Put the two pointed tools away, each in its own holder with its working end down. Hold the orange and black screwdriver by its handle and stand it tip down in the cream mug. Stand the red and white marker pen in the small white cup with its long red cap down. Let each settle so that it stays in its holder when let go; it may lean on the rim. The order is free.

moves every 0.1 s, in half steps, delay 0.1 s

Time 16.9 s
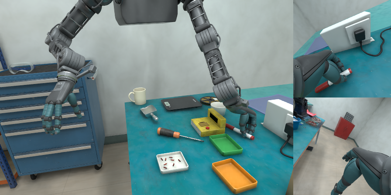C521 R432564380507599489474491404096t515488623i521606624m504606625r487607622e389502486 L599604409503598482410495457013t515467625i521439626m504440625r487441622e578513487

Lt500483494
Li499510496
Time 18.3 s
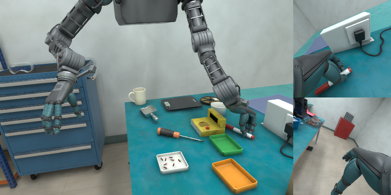C521 R432564380507599489474491404096t515488623i521606624m504606625r487607622e389502486 L599603408503598482410495457011t516465624i520439625m504440625r488442622e571516489

L496424512493510503500e509540568
L494420521487518504500e514542587
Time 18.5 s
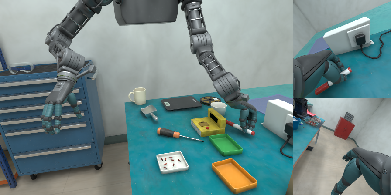C521 R432564380507599489474491404096t515488623i521606624m504606625r487607622e389502486 L599597409502598481409494458011t516466624i521439625m504440625r488442622e571519494

L489422529483524505500e516542596
L486424536481530505500e520536601
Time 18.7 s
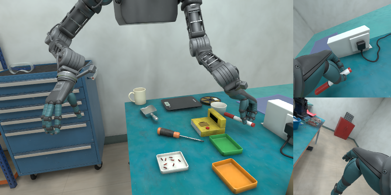C521 R432564380507599489474491404096t515488623i521606624m504606625r487607622e389502486 L598588411499597477407491464011t516466624i521439625m504440625r488442622e573524503

L480428545475538504500e527530620
L476434557467544505500e535518642
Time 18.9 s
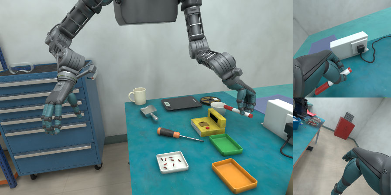C521 R432564380507599489474491404096t515488623i521606624m504606625r487607622e389502486 L597579414495595470404487475011t516466624i521439625m504440625r488442622e575528514

L473446566461546502500t498484494e543504653
L472458568460546499500
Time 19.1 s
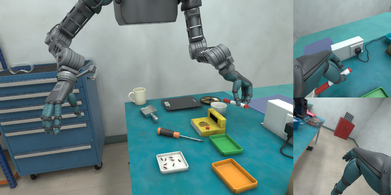C521 R432564380507599489474491404096t515488623i521606624m504606625r487607622e389502486 L594572420488591461402484493011t516466624i521439625m504440625r488442622e578530529

L471470566458544497500
L471478566456542495500
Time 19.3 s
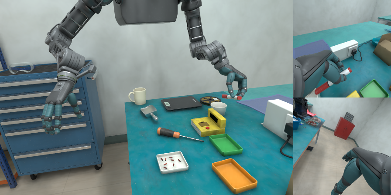C521 R432564380507599489474491404096t515488623i521606624m504606625r487607622e389502486 L591566427481584450402485512011t515466624i521439625m504440625r488442622e584529546

L471486566455538492500
L471494564453536490500
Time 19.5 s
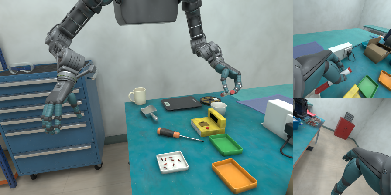C521 R432564380507599489474491404096t515488623i521606624m504606625r487607622e389502486 L587563434474576441405490530011t515466624i521439625m504440625r488442622e588524561

L470500560455532490500
L473506554457528489500
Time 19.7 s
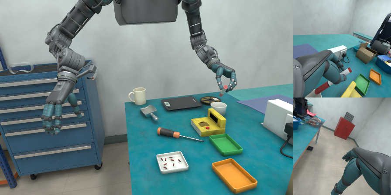C521 R432564380507599489474491404096t515488623i521606624m504606625r487607622e389502486 L584562441468566432410501543011t515466624i521439625m504440625r488442622e589519574

L476512547461522489500
L477518543469518491500
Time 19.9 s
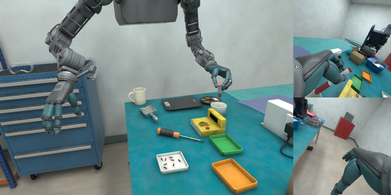C521 R432564380507599489474491404096t515488623i521606624m504606625r487607622e389502486 L581561446463556426415512551011t515466624i521439625m504440625r488442622e580516582

L479520539473516491500e342500486
L485518530475512494500e397500475
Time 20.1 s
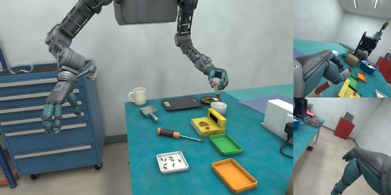C521 R432564380507599489474491404096t515488623i521606624m504606625r487607622e389502486 L579563451460548422420522555011t515466624i521439625m504440625r488442622e561516585

L490514523479508494500e449502477
L496508513487506496500e480502487
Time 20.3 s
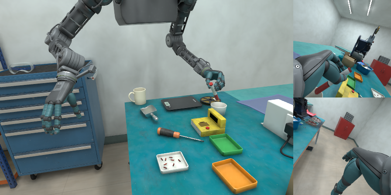C521 R432564380507599489474491404096t515488623i521606624m504606625r487607622e389502486 L577565455457542420423529557011t515466624i521439625m504440625r488442622e549516582

Le497502495
hold
